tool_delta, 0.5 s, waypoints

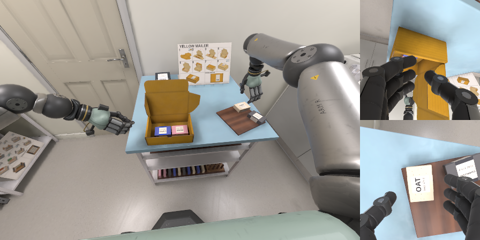R 405 437 607, 19 98 6, 33 0 -94, 73, tips 0 -46 145, 23 44 147, 0 44 147, -23 44 147. L -235 413 362, 65 70 30, -42 0 91, 13, tips 0 16 145, 23 -15 147, 0 -14 147, -23 -15 147. Base. Head -6 47. Camera 550, 0 73 68, 100 0 0

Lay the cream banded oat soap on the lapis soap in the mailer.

R484503576501495497501i500500500m500500500r500500500 L500501501500500500501t500500500i500500500m500500500r500500500 B500500500
